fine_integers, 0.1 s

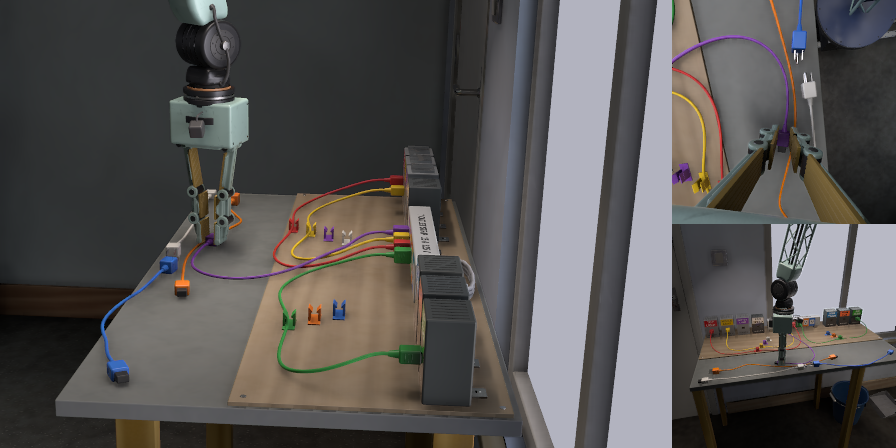R 518 557 831, 1 3 -100, -97 26 0, 21. Base. Camera 820 -1160 1330, -4 96 -27, 100 5 3
51839,55685,83126,-18939,24759,321,2098,0,0,0

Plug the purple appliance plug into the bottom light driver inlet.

51914,55751,84525,-18928,24747,328,30,15,1,-5
